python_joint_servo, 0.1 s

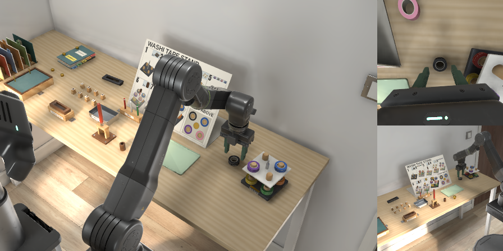R joints -5 51 72 0 56 0, 641 -13 50, 0 0 -100, 8 -100 0, 56. Torso joints 426. Base. Camera -324 -536 1126, 60 46 -66, 61 -79 1
arm.servo_j([-0.088, 0.893, 1.264, 0.005, 0.980, 0.008])
arm.gripper.move(0.056)
torso.move(0.426)
base.move(0.000, 0.000, 0.000)

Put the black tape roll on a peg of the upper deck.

arm.servo_j([-0.088, 0.908, 1.264, 0.005, 0.965, 0.008])
